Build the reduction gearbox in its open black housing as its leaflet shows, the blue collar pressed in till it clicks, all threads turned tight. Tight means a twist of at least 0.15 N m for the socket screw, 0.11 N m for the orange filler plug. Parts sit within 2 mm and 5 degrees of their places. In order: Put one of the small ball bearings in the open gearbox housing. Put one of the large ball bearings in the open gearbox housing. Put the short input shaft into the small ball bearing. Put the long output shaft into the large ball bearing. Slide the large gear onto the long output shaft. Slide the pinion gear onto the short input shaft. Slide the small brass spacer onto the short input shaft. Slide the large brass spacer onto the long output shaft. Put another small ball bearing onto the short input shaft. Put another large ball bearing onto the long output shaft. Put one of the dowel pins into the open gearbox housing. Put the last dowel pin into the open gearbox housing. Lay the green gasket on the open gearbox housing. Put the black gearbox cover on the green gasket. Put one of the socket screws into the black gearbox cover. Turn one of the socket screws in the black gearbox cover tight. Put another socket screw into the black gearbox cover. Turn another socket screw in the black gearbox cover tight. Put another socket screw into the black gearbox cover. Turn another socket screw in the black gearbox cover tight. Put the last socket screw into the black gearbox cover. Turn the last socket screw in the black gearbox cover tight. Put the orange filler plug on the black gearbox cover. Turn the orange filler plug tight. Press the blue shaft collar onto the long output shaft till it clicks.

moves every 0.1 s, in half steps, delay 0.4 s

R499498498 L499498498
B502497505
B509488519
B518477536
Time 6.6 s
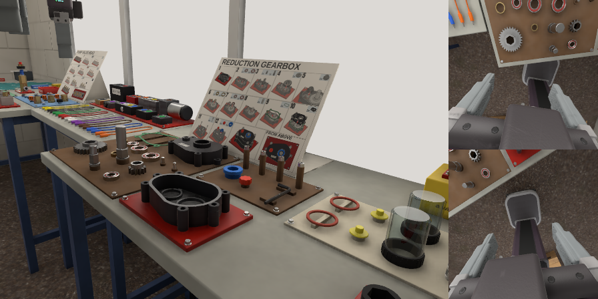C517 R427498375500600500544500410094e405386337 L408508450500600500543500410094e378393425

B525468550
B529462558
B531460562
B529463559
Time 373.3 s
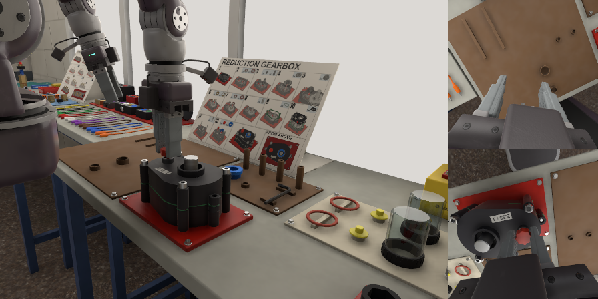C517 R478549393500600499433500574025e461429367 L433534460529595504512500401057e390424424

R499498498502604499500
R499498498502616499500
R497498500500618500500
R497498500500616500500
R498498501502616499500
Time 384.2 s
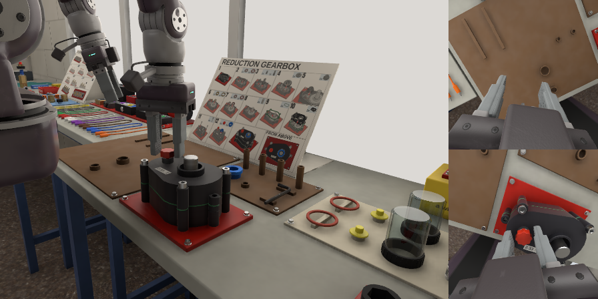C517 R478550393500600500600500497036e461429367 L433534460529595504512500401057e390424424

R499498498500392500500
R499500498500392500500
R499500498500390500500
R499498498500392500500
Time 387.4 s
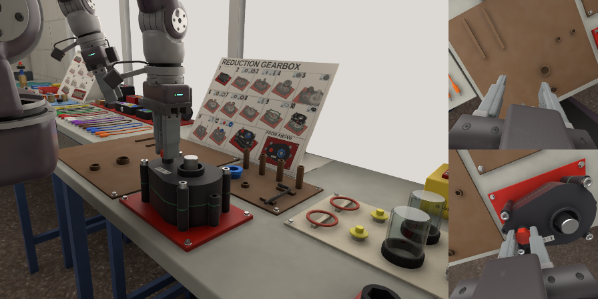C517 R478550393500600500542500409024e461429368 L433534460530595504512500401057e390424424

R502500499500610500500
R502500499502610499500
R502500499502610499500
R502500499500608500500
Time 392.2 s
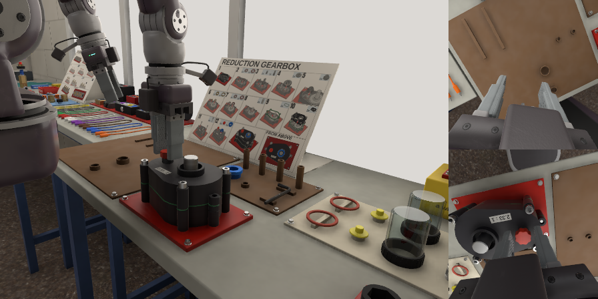C517 R478550393500600499443501582032e461429368 L433534460529595504512500401057e390424424

R498500501500618500500
R498500501502616499500
R498498501502616499500
R498498501502618499500
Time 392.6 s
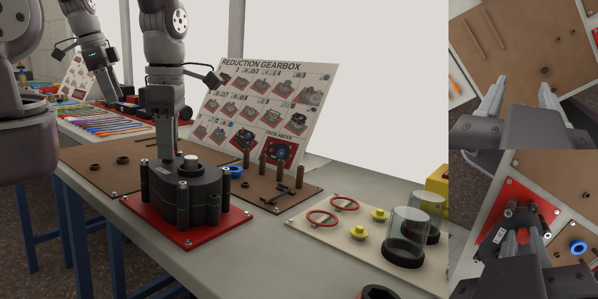C517 R478550393500600499528501596023e461429368 L433534460529595504512500401057e390424424

R498498501500612497500
R499498498500474500500
hold
R499498498
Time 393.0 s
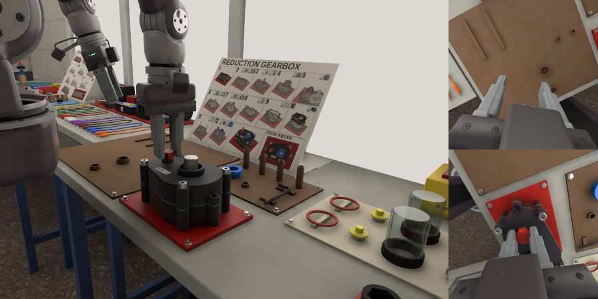C517 R478550393499600499592501539023e461429368 L433534460529595504512500401057e390424424

hold
hold
R499498498500510500500
R499498498500520500500
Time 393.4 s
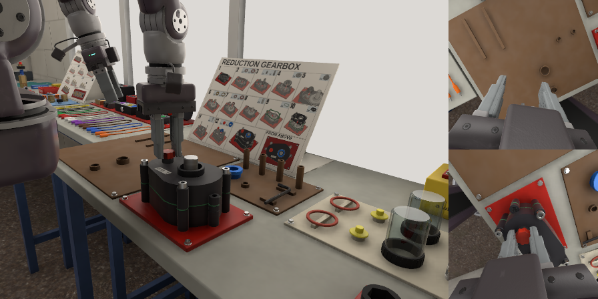C517 R478550393500600499587501549024e461429368 L433534460529595504512500401057e390424424

R499498498500524500500
R499498498500522500500
R499498498500514500500
hold
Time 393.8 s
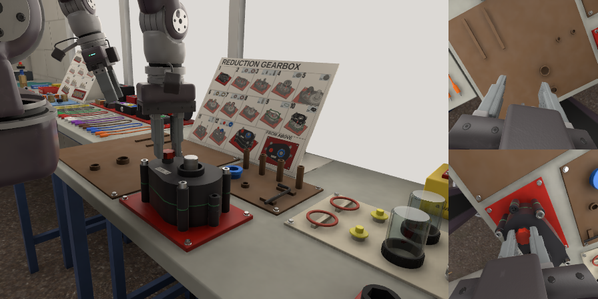C517 R478550393500600499591501542024e461429368 L433534460529595504512500401057e390424424

hold
R499498498500502500513
hold
hold
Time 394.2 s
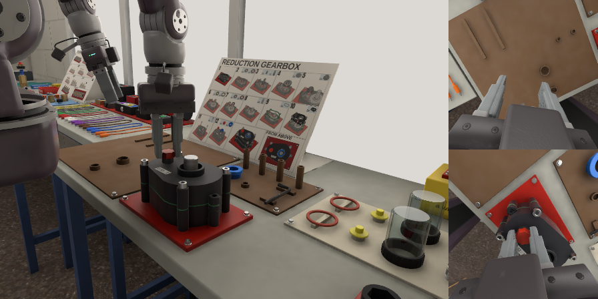C517 R478550393500600499595501532024e461429368 L433534460529595504512500401057e390424424

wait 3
R499498498500500500500
hold
hold
R499484498500502500500
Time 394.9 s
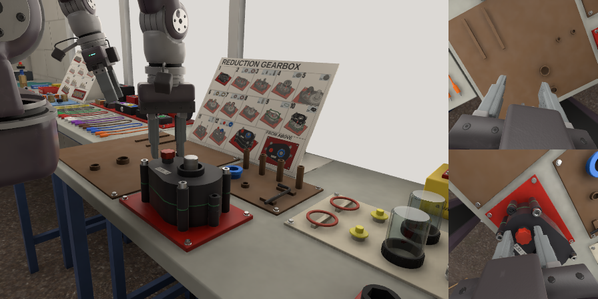C517 R478550393500600499595501532037e461429368 L433534460529595504512500401057e390424424

R503470500500506500500
R519462516500520500500
R537464535500538500524
R557480555500550500500
R570496571500558500500
R575506574500560500500
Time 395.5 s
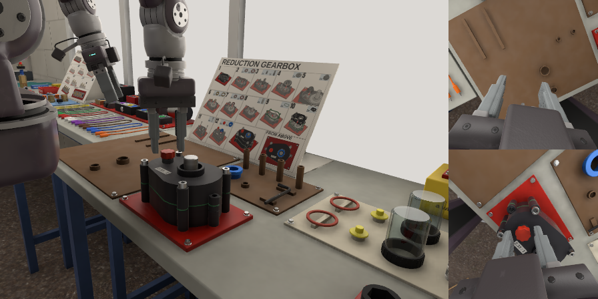C517 R479546393499600499596501528037e460427365 L433534460529595504512500401057e390424424

R577510573500560497500
R574520573500560497500
R567534567502560499500
R550550550503554498500
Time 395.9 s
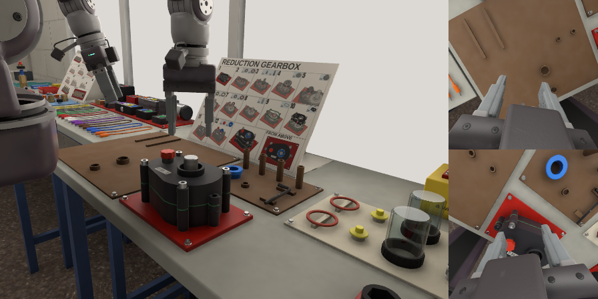C517 R492542407499600499599501489061e468432373 L433534460530595504512500401057e390424424

R531560530503546498500
R514554512503534498500
R504538502502522499500
R499520498502512499500
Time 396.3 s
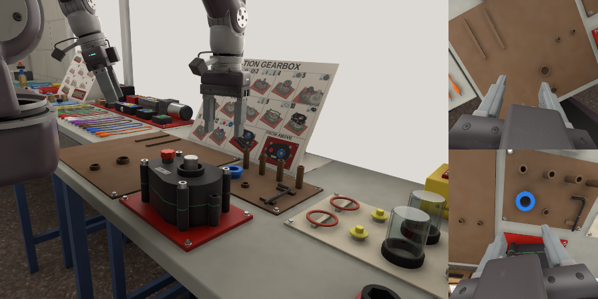C517 R507548422498600499585501447061e477444384 L433534460529595504512500401057e390424424

hold
hold
hold
R499510498
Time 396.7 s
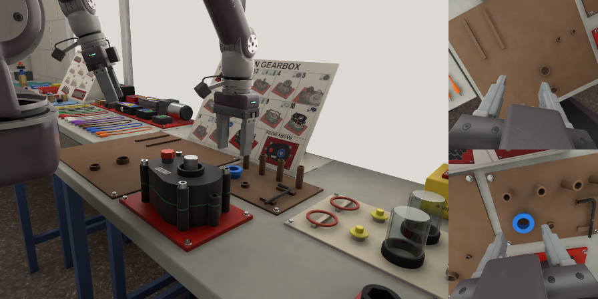C517 R510559425499600499570500429061e481451387 L433534460529595504512500401057e390424424

R499522498499500498500
R500532500
R500538500
R499532498
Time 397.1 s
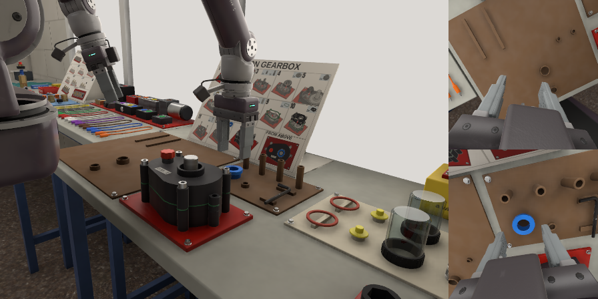C517 R510559425499600500570501428061e481451387 L433534460529595504512500401057e390424424

R499524498
R499512498
hold
hold
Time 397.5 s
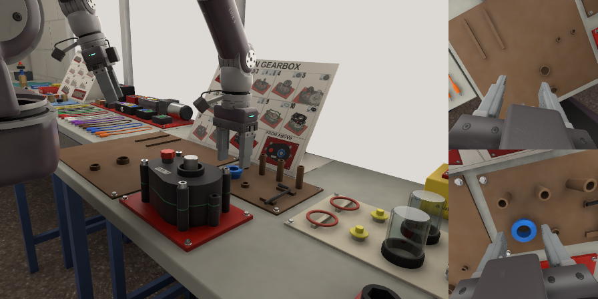C517 R510567425500600499570500428061e482457390 L433534460529595504512500401057e390424424

hold
R499498498500500500460
R500498497500500500460
R500498497500500500460
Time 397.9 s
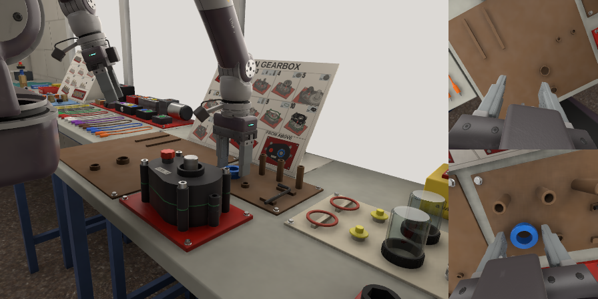C517 R510570425500600499570500428061e483458390 L433534460529595504512500401057e390424424

R499498498500500500490
R499498498502500499490
R499498498502500499490
hold
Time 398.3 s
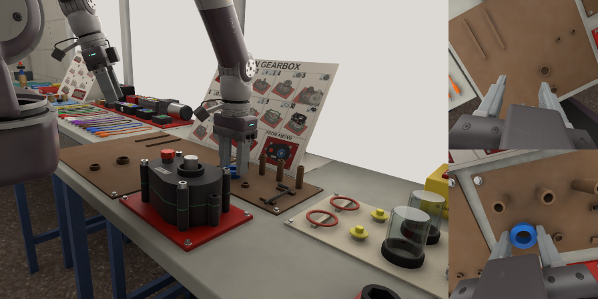C517 R510569425500600499570500428044e483458390 L433534460529595504512500401057e390424424

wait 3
R499490498
R499480498
R495468493
R494458487
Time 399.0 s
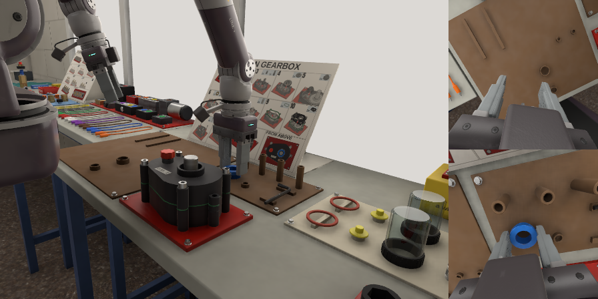C517 R510569425500600500570500428044e483458390 L433534460529595504512500401057e390424424

R489450474
R482446461
R473446445
R469448432
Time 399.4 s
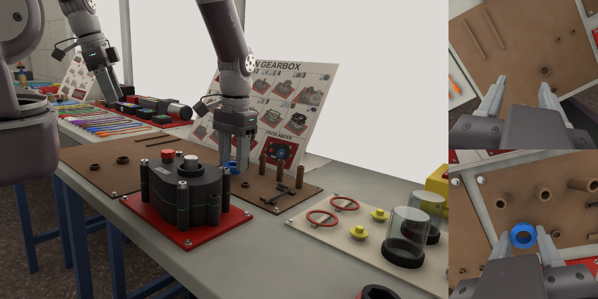C517 R510564424500600500570500428044e481452388 L433534460529595504512500401057e390424424

R466450424
R464454418
R463458416
R461460417
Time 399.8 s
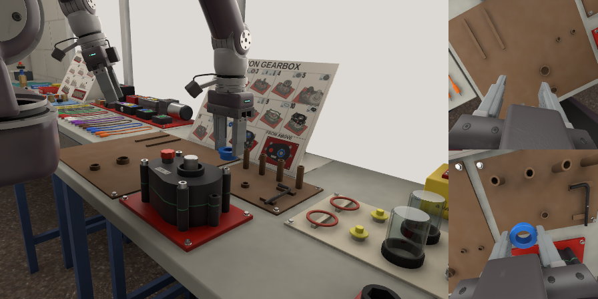C517 R506553415501600501570500428044e475440378 L433534460529595504512500401057e390424424

R463460421
R465466427
R470482438
R477500450
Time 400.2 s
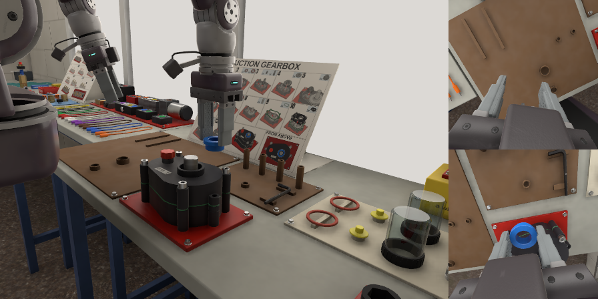C517 R498543398501600501570500428044e467428365 L433534460529595504512500401057e390424424

R486514470
R496520488
R499514496
hold
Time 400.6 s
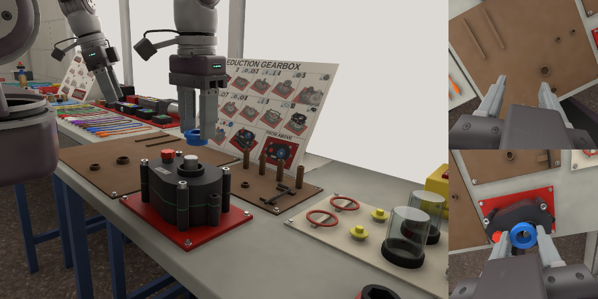C517 R491538383501600501570500428044e461423355 L433534460529595504512500401057e390424424

hold
hold
R498500501
R498506501
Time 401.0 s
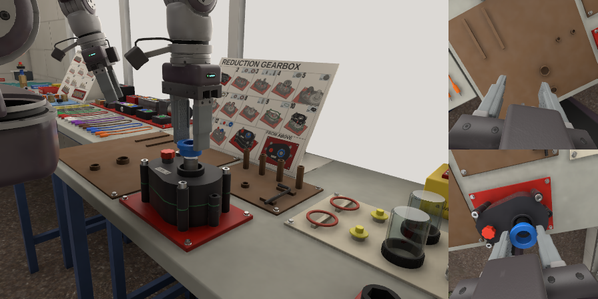C517 R490541380500600500570500428044e462424356 L433534460529595504512500401057e390424424

R498510501
R497510500
R499508498
R499510498
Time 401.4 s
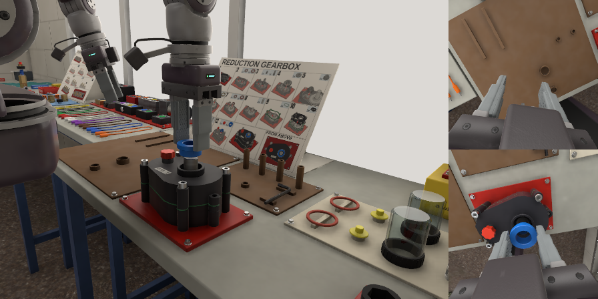C517 R490541380500600500570500428044e462424356 L433534460529595504512500401057e390424424

R499512498
R499510498
R499508498
R499510498
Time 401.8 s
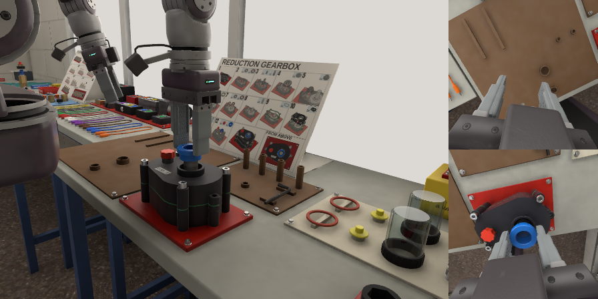C517 R490544381500600500570500428044e464426358 L433534460529595504512500401057e390424424

R499510498
R499510498
R499510498
R499510498
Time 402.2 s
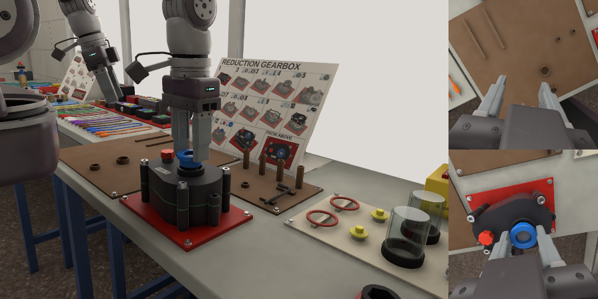C517 R490546380500600500570500428044e465427359 L433534460529595504512500401057e390424424

R497508500
R498508501
R499512498
R499518498
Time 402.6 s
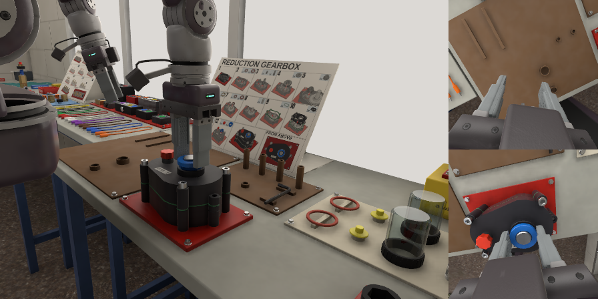C517 R490549380500600500570500428044e467428360 L433534460529595504512500401057e390424424

R499520498
R499518498500498500500
hold
hold
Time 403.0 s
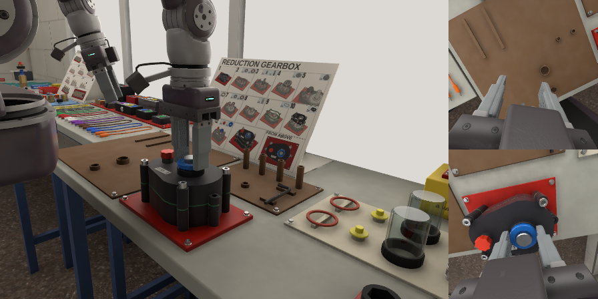C517 R490549381501600500570500428044e468429361 L433534460530595504512500401057e390424424

R499506498
R497498500
R497496500
hold
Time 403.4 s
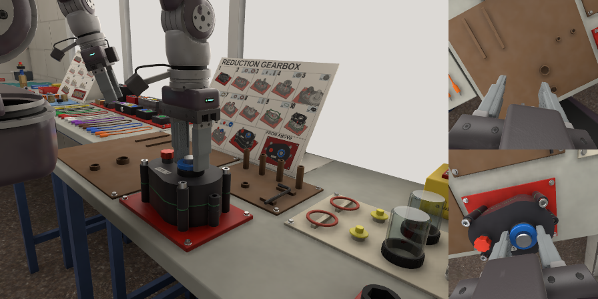C517 R490550380502600500570499428044e468429361 L433534460530595504512500401057e390424424

hold
R497496500500500500510
hold
hold
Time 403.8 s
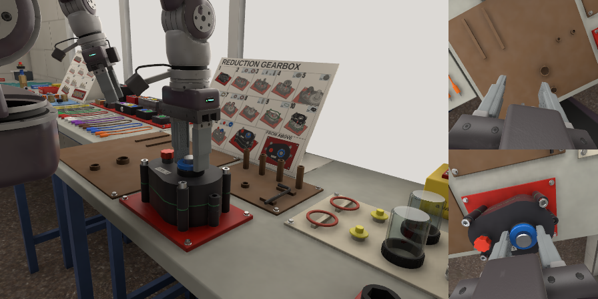C517 R490550380501600500570499429044e467429361 L433534460529596504512500401057e390424424

hold
hold
hold
R499488498
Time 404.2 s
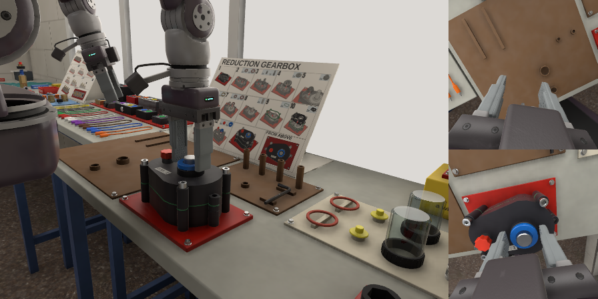C517 R490549381501600500570499429054e467429361 L433534460529595504512500401057e390424424

R500474497500498500500
R500462490500490500500
R502454482498482501500
R508456470498474501500
R512464457500470500516
R513470449500468500500
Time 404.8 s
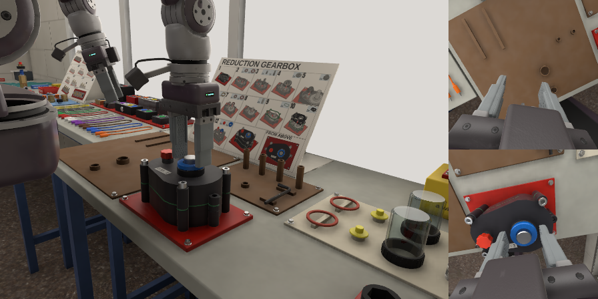C517 R490546380501600500571499430054e464426357 L433534460529595504512500401057e390424424

R515476445498468501500
R516480447497470500500
R513482449497472500500
R510484459498478501500e496490483
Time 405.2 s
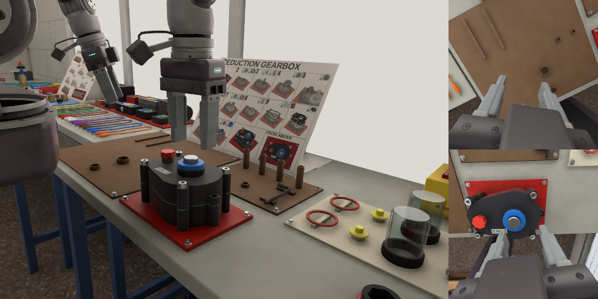C517 R492537373501600501584500446070e459421349 L433534460529595504512500401057e390424424

R508488470498484501500e501490492
R504494485499490498500
hold
hold
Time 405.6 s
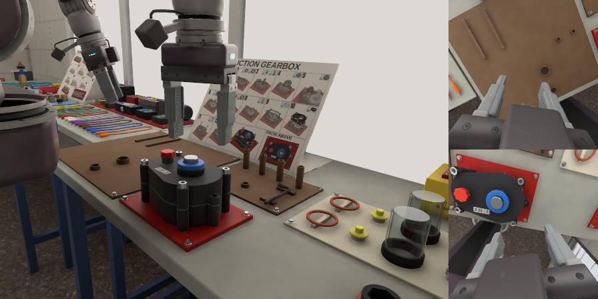C517 R496533362500600501594500465070e457419344 L433534460529595504512500401057e390424424

hold
hold
hold
hold
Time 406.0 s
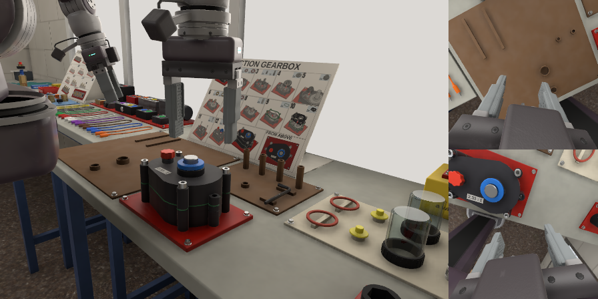C517 R496532360501600500596500471070e457418343 L433534460529595504512500401057e390424425

hold
hold
hold
hold
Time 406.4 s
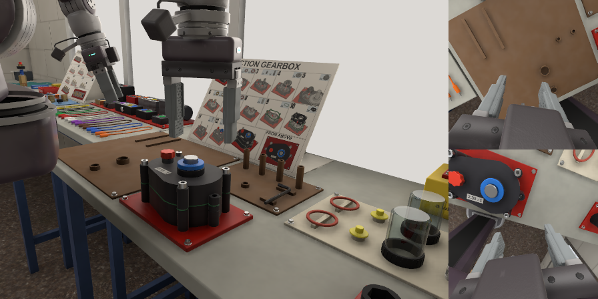C517 R496532360501600500596499471070e457418343 L433534460529595504512500401057e390424425

hold
hold
hold
hold
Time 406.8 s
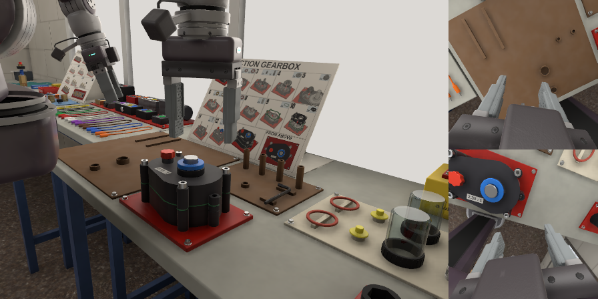C517 R496532360501600500596499471070e457418343 L433534460529595504512500401057e390424425

done
